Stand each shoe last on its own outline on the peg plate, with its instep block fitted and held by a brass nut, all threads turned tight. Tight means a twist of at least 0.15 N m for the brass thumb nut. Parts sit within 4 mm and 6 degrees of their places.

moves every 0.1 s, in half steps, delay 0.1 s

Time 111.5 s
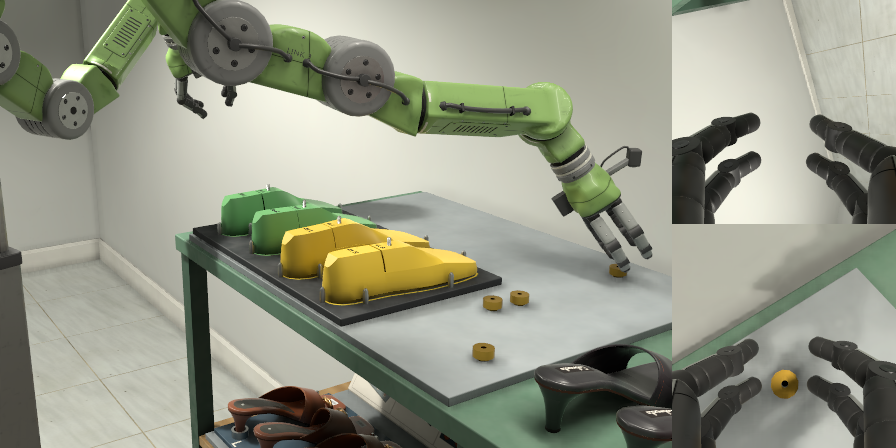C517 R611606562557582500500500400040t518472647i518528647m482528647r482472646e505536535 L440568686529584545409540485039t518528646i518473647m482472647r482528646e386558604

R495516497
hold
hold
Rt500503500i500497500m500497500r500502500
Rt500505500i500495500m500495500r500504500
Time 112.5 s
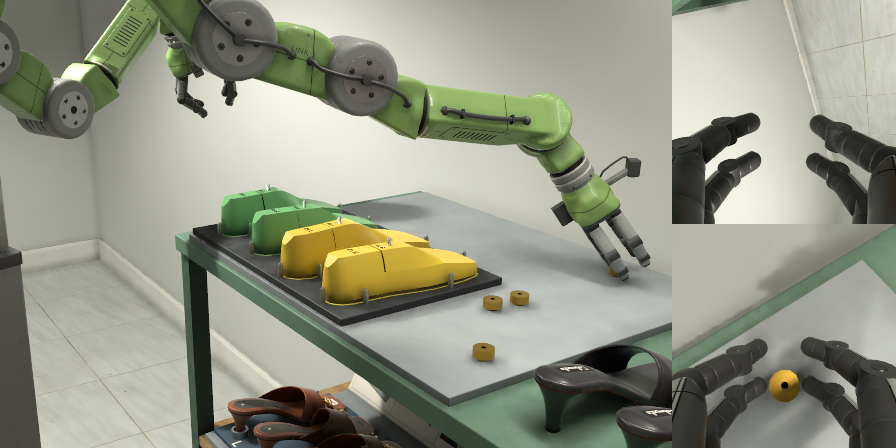C517 R611609562557582500500500400025t518480647i518521647m482522647r482478646e506536536 L440568686529585545409539485039t518528646i518473647m482472647r482528646e386558604

Rt500505500i500495500m500495500r500504500
Rt500505500i500495500m500494500r500504500
Rt500505500i500495500m500499500r500499500
Rt500505500i500495500r500499500
Rt500505500i500495500
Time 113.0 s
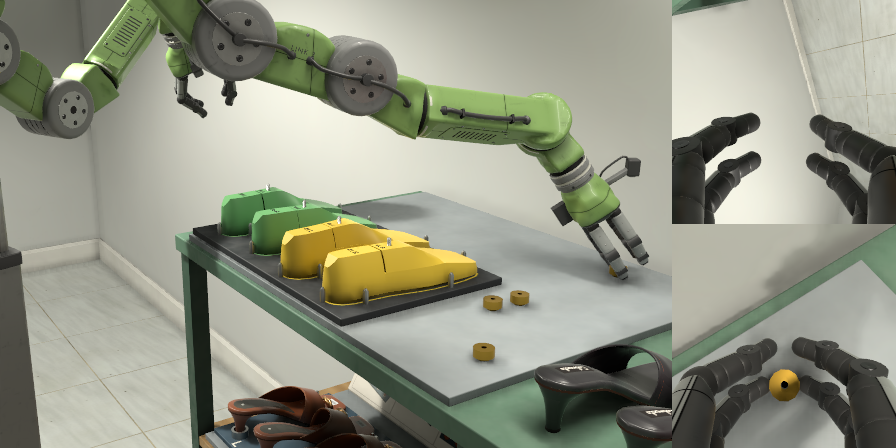C517 R611609562557582500500500400010t518488647i518514647m482520647r482480647e506536536 L440568686529585545409540485039t518528646i518473647m482472647r482528646e386558604

Rt500505500i500495500
Rt500505500i500495500
Rt500504500i500495500
Rt500503499i500495498m500493498r500506499
Rt500513493i500480489m500477491r500522492
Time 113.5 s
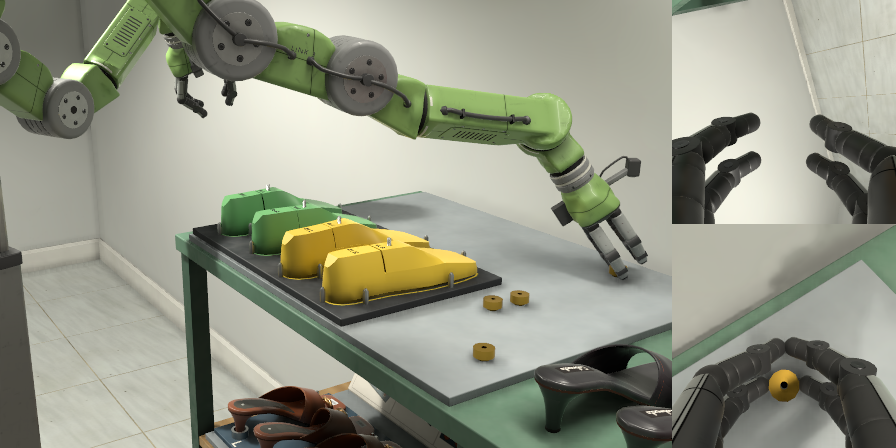C517 R611609562557582500500500400000t518494647i518508647m482520647r482479647e506536536 L440568686529585545409539485039t518528646i518473647m482472647r482528646e386558604

Rt500517489i500474484m500471486r500528487
Rt500510495i500485492m500482493r500517494
Rt500501499i500496498m500493498r500505498
Rt500499499i500499499m500496499r500503499
hold
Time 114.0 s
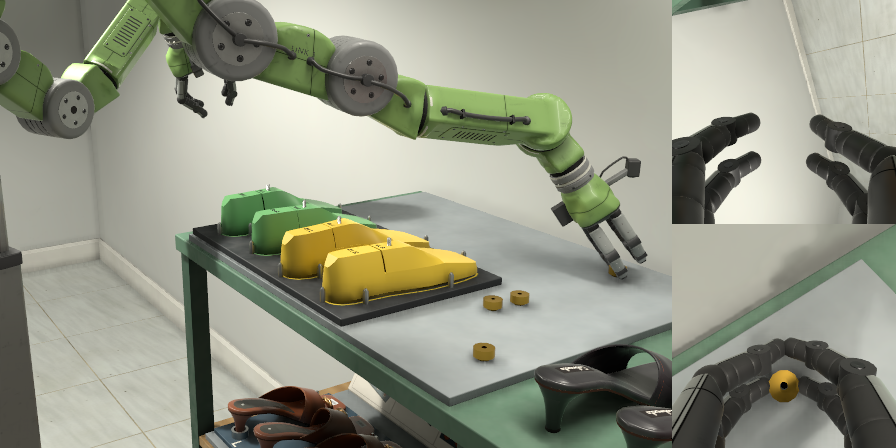C517 R611609562557582500500500400000t518495646i518507646m482518646r482481646e506536536 L440568686529585545409539485039t518528646i518473647m482472647r482528646e386558604

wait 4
R498498499499500498500
Ri500498499
Rt500502500
hold
hold
Ri500497499
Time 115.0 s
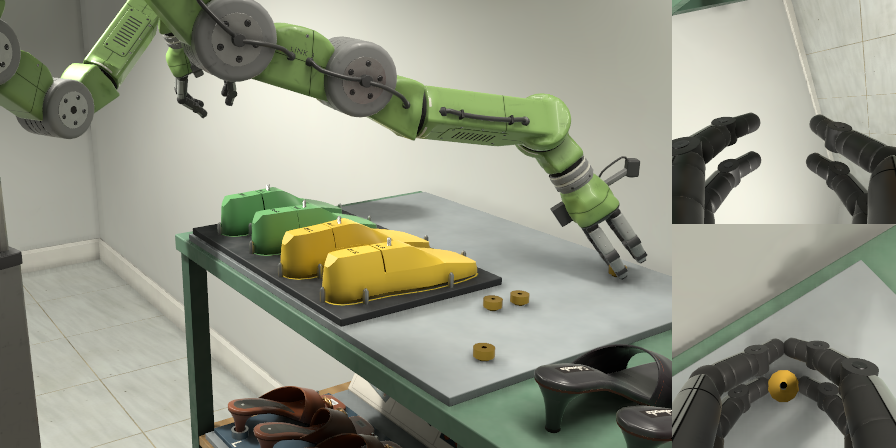C517 R611609562558582500500500400000t518494646i518507646m482518646r482480646e506537536 L440568686529585545409539485039t518528646i518473647m482472647r482528646e386558604

hold
Rt500502499
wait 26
R492472502
R481448507500496500500
R451444520500488500500
R415458532500482500500
R397470539500478500500
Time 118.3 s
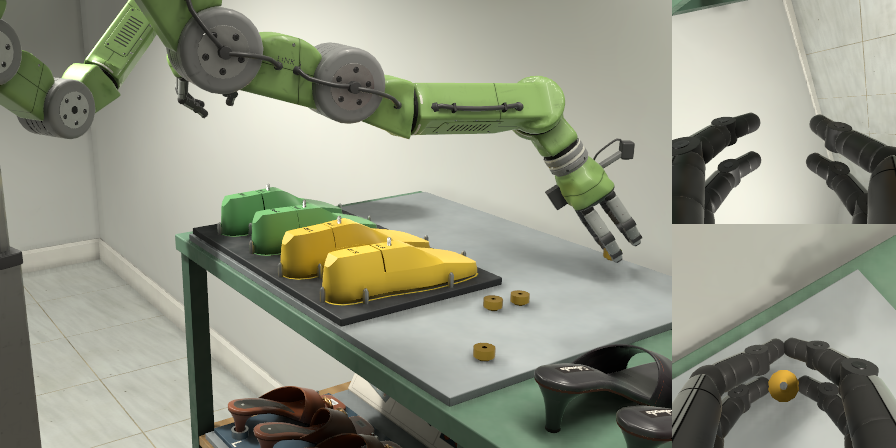C517 R607602564558582502504500400000t518494646i518507646m482518647r482480646e499539534 L440568686529585545409539485039t518528646i518473647m482472647r482528646e386558604

R393480540500478500500
R394486544500478500500
R396488543500476500500
R398486543501476502500
R397486541501476502500
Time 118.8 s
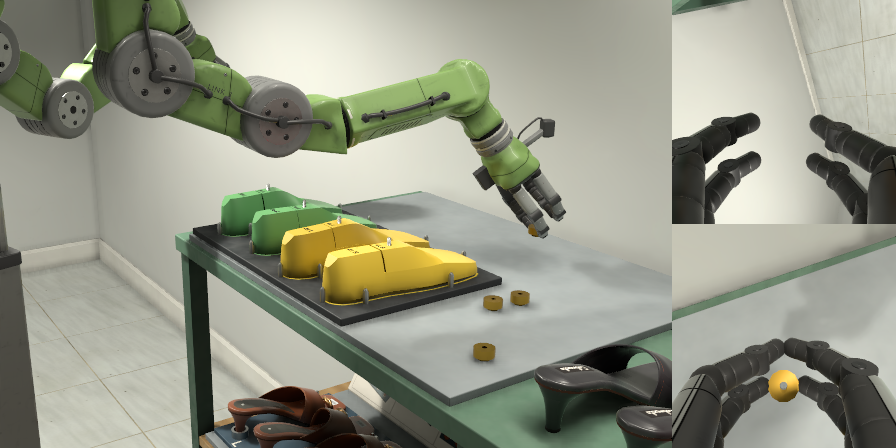C517 R580597576557581514524500403000t518494646i518507646m482518647r482480646e476549530 L440568686529585545409539485039t518528646i518473647m482472647r482528646e386558604

R395486541501476502500
R393486542500476500500
R394486544500476500500
R396486543501476502500
R395486541501476502500
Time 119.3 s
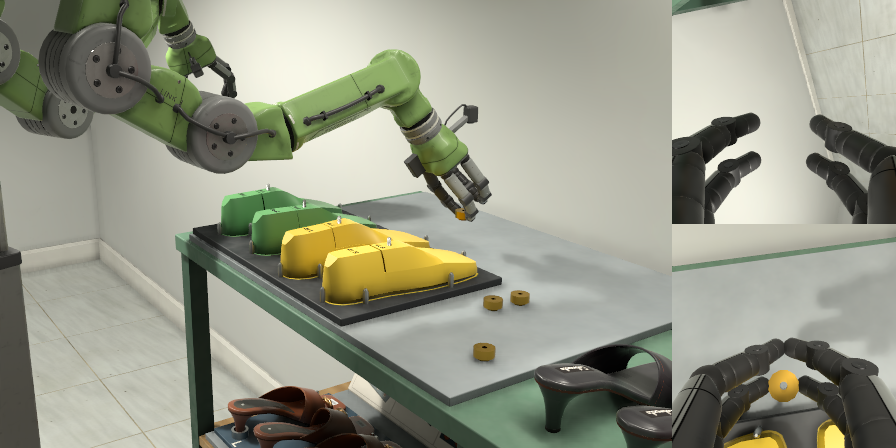C517 R552593588552581525544500410000t518494646i518507646m482518647r482480646e459553525 L440568686529585545409539485039t518528646i518473647m482472647r482528646e386558604

R395486541501476502500
R395486541501476502500
R397486541500476500500
R395488541500476500500e474490480 Le501502502
R396486543501476502500
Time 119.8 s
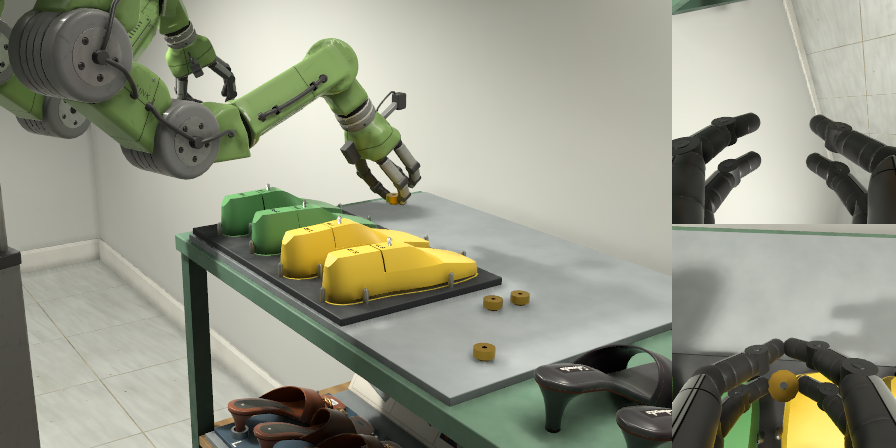C517 R525590600546582536562499422000t518494646i518507646m482518647r482480646e448553518 L440568686529585545409539485039t518528646i518473647m482472647r482528646e386558604

R396486543501476502500
R395486541501476502500
R395486541501474502500
R397486541501474502500
R397486541502476501500
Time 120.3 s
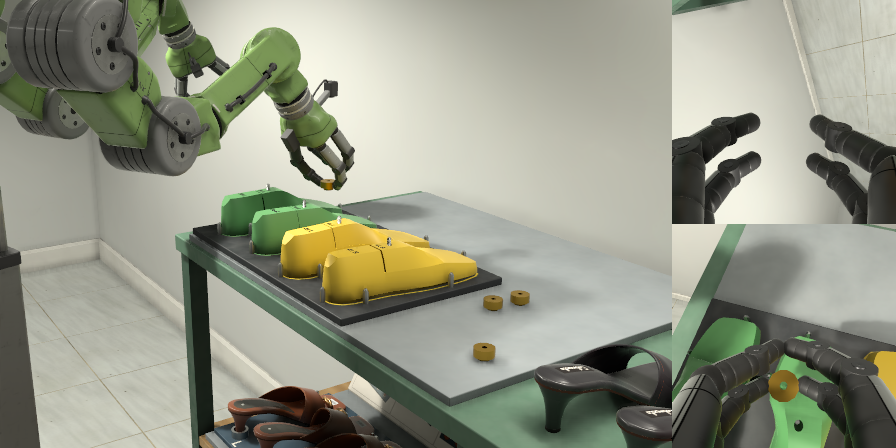C517 R498587612537582544578499437000t518494646i518507646m482518647r482480646e444552515 L440568686529585545409539485039t518528646i518473647m482472647r482528646e386558604

R399486540502478501500
R414488534500480500500
R437490526501484502500
R464494514
hold
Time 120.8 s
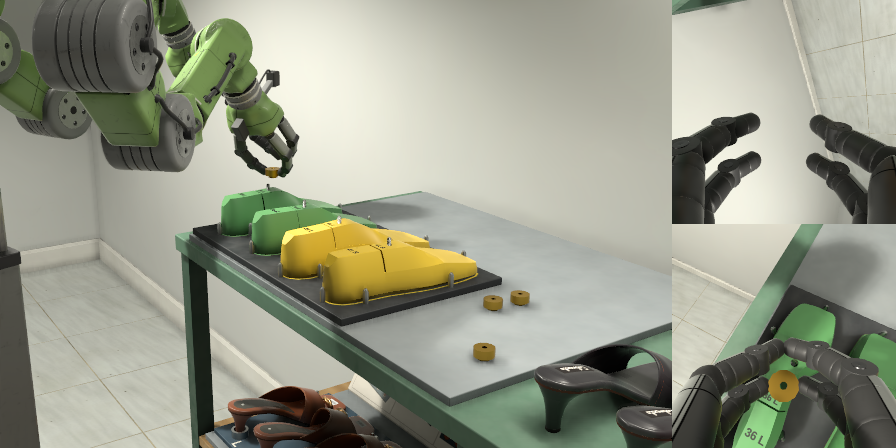C517 R474584622528582550588499452000t518494646i518507646m482518647r482480646e444551516 L440568686529585545409540485039t518528646i518473647m482472647r482528646e386558604

R497498497500498500500
hold
hold
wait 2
R501498498
hold
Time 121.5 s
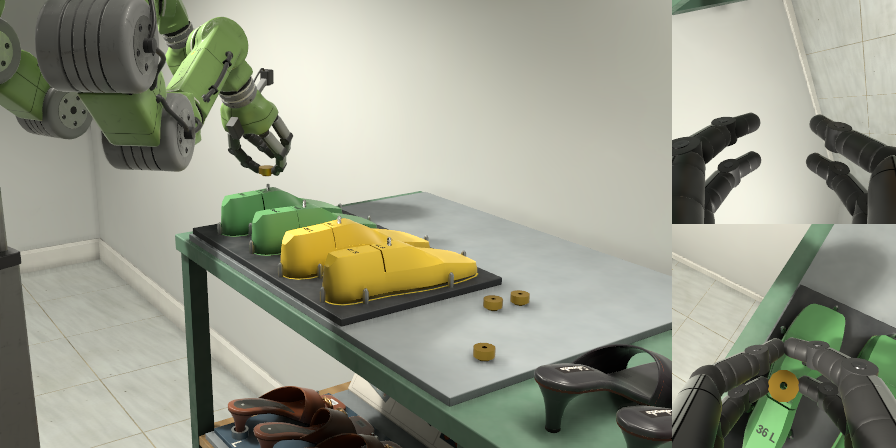C517 R473584622527582551589500454000t518494646i518507646m482518647r482480646e444551516 L440568686529585545409540485039t518528646i518473647m482472647r482528646e386558604

hold
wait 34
R499500498
R499504498
R501508496
R501510496
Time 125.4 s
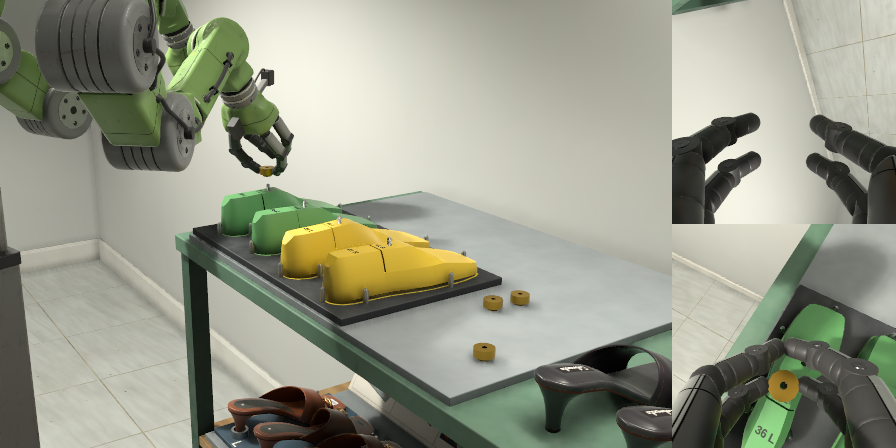C517 R473584622527582551589500454000t518494646i518507646m482518647r482480646e444551516 L440568686529585545409540485039t518528646i518473647m482472647r482528646e386558604

R501510496
R499510498
R499510498
R499510498
R499510498
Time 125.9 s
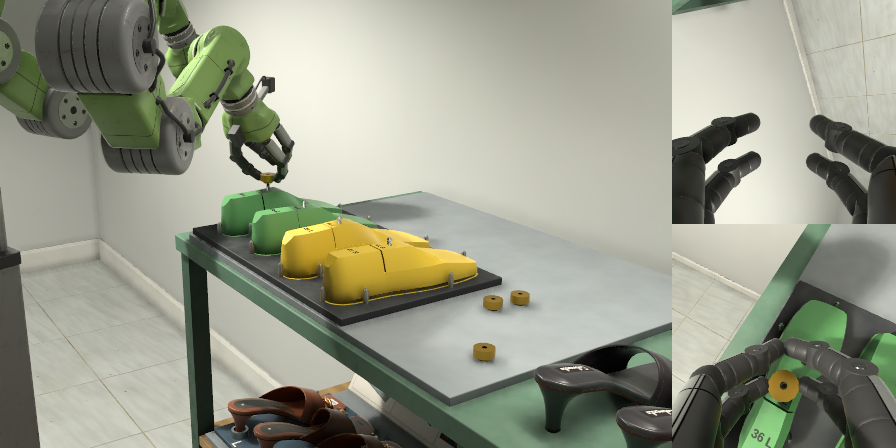C517 R473587622527582551589500454000t518494646i518507646m482518647r482480646e444552516 L440568686529585545409540485039t518528646i518473647m482472647r482528646e386558604

R499508498
R499504496
hold
R499498498
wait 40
Rt500501500i500498500m500496499r500504499
Rt500493501i500506501m500500499r500500499
Rt500484501i500515501m500505500r500496500
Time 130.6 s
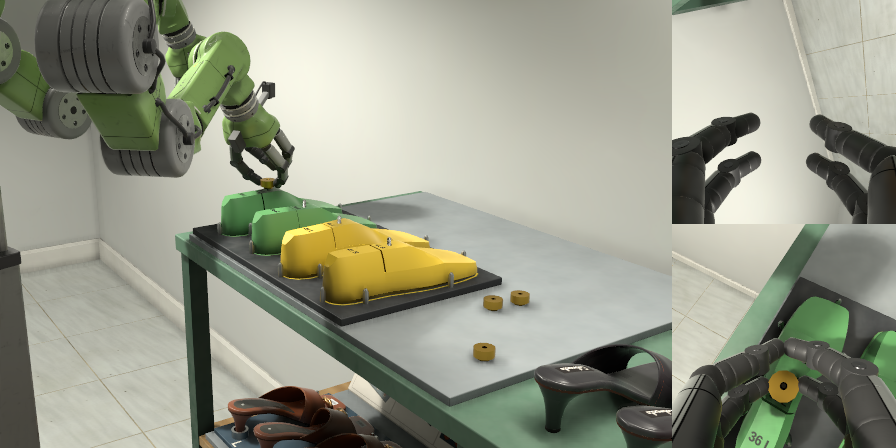C517 R473589622527582551589500454000t518494646i518507646m482518647r482480646e443553515 L440568686529585545409540485039t518528646i518473647m482472647r482528646e386558604

Rt500482500i500517500m500506500r500495500
Rt500488500i500513500m500506500
hold
Rm500501500
hold
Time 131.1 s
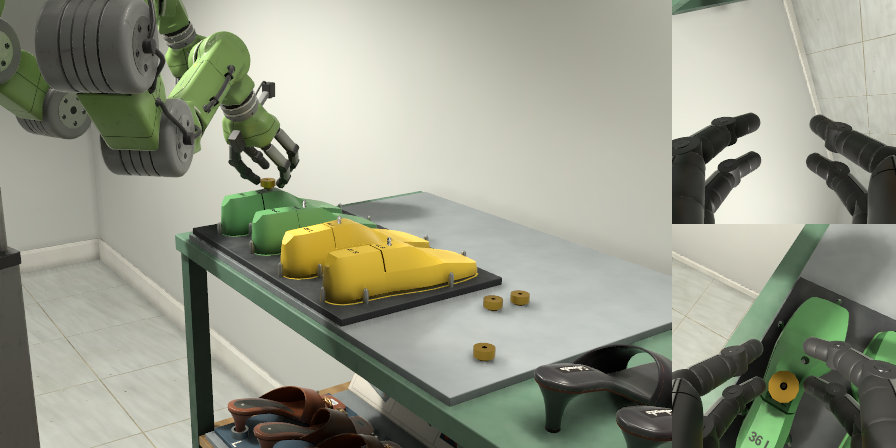C517 R473589622527582551589500454033t518476646i518524646m482525646r482475646e443553515 L440568686529585545409540485039t518528646i518473647m482472647r482528646e386558604

R499498498
hold
R503484497501502502500
R507458496
R527442493501508502500
R558440486500514506500
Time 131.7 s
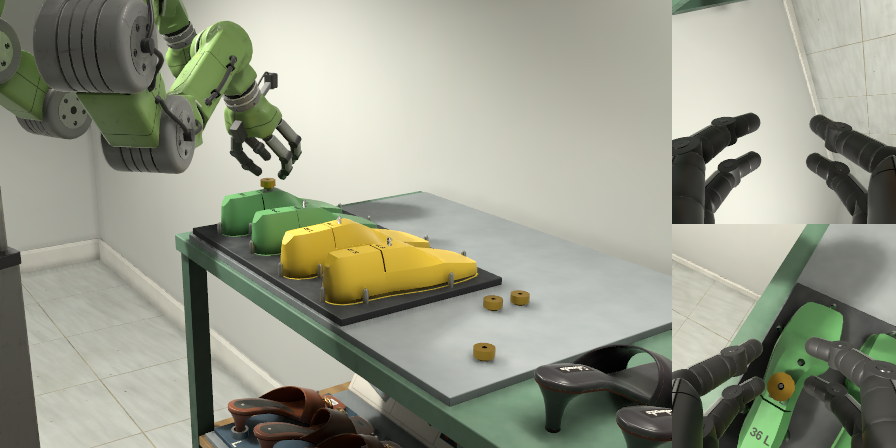C517 R475584622527582551588501453034t518475647i518525647m482525647r482475646e444552516 L440568686529585545409540485039t518528646i518473647m482472647r482528646e386558604

R583456483500520508500
R597480482500524508500
R602498480500528508500t500497500i500503500m500503500r500497500
R604506478500528506500
R604508478499528504500
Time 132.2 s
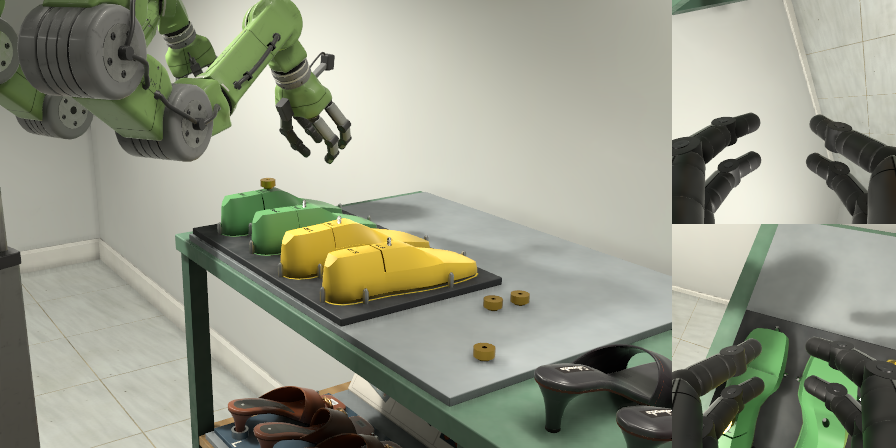C517 R499577617530584545576508435037t518474647i518526647m482526647r482474646e447549522 L440568686529585545409540485039t518528646i518473647m482472647r482528646e386558604

R601510476497530503500e529490529 Le500502500
R602510478496530499500e534490532
R602508478497530497500e536492532
R602510478496532495500
R602510480496532495500
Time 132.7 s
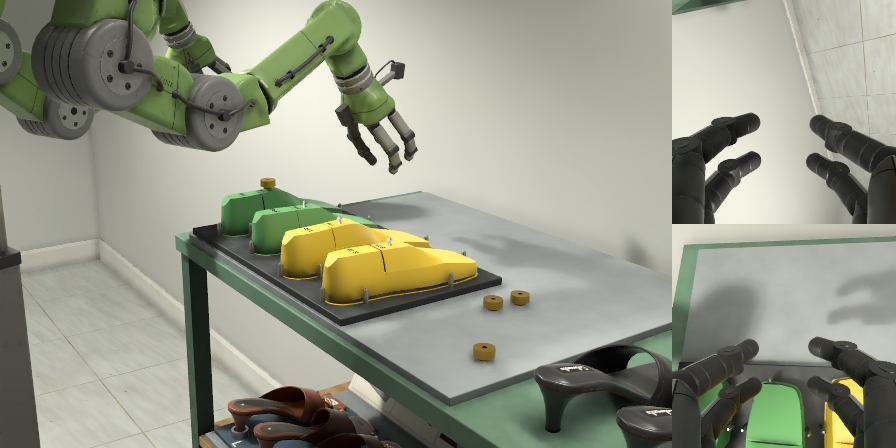C517 R527580611539586534556507417040t518472647i518528647m482528647r482472646e456547529 L440568686529584545409540485039t518528646i518473647m482472647r482528646e386558604

R602510480496532493500
R600508479497530490500
R596508480497530488500
R586508482499528488500
R561506487499518490500
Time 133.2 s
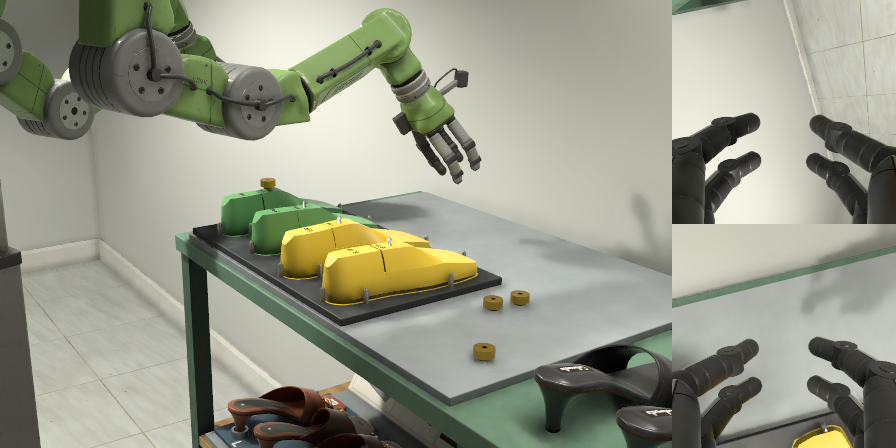C517 R554583605552584518531501405040t518472647i518528647m482528647r482472646e468545538 L440568686529585545409540485039t518528646i518473647m482472647r482528646e386558604

R527502493498508494500
hold
hold
hold
hold
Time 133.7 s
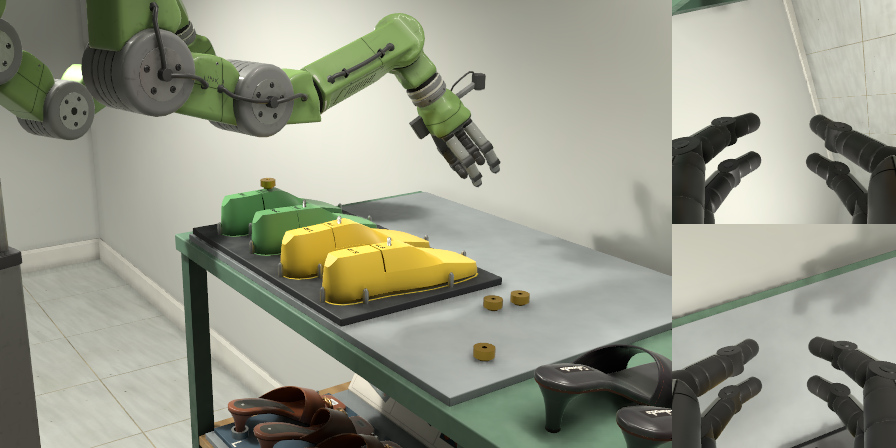C517 R560583603555582514525500403040t518472647i518528647m482528647r482472646e471544540 L440568686529585545409540485039t518528646i518473647m482472647r482528646e386558604

hold
R498500501
R498500501
hold
hold
B499500499
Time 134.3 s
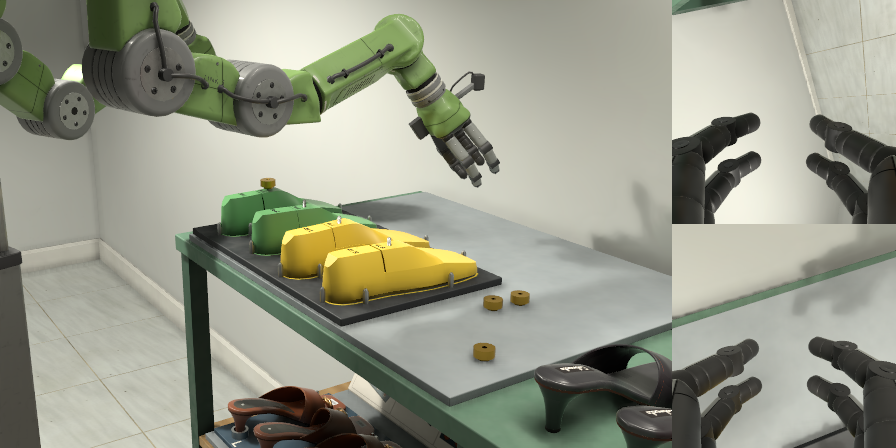C517 R560584604555582514525500403040t518472647i518528647m482528647r482472646e471544540 L440568686529585545409540485039t518528646i518473647m482472647r482528646e386558604

B493498490
B481495473
R498496492502500499500 B467492456
B458490444
B454489438
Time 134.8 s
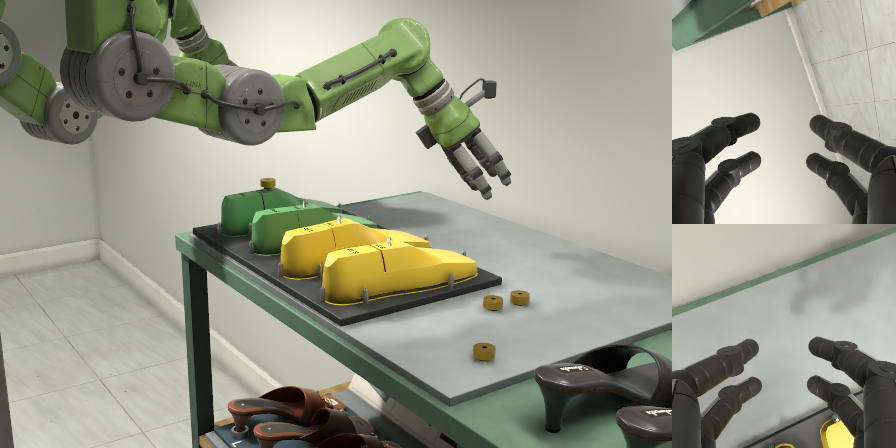C517 R562584580557582509516499401040t518472647i518528647m482528647r482472646e468545528 L450570674533585541408539493039t518528646i518473647m482472647r482528646e388558597

B455489439
B462490448
B473493463
B487497482
hold
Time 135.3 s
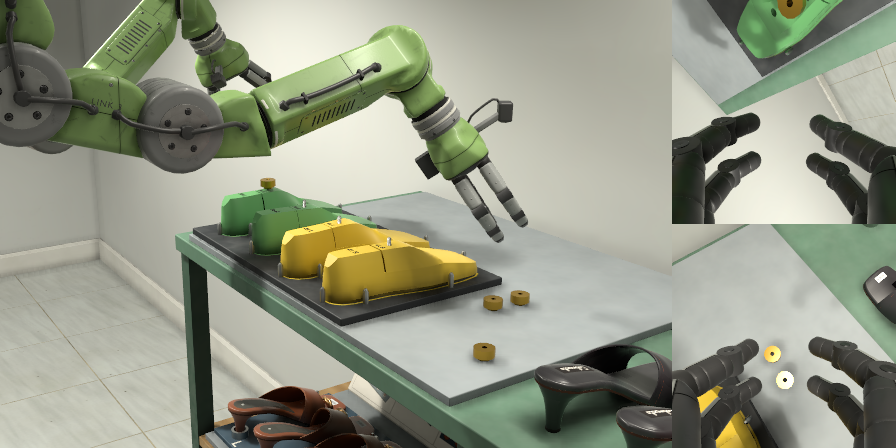C517 R557583528558582499498501400040t518472647i518528647m482528647r482472646e456545494 L464567640541584536409540510039t518528646i518473647m482472647r482528646e391558579

hold
R503502503
hold
hold
hold
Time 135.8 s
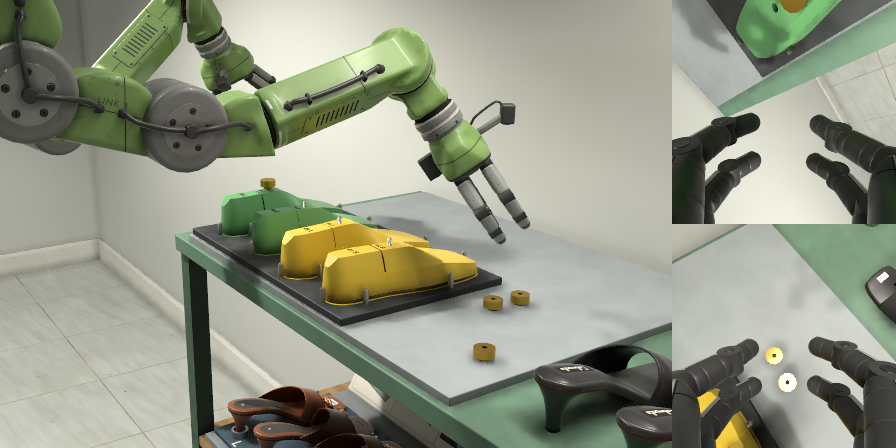C517 R558584530557582499498500400040t518472647i518528647m482528647r482472646e455545493 L465569642540585535409539510039t518528646i518473647m482472647r482528646e391558578

hold
hold
hold
R503524503
R502550501
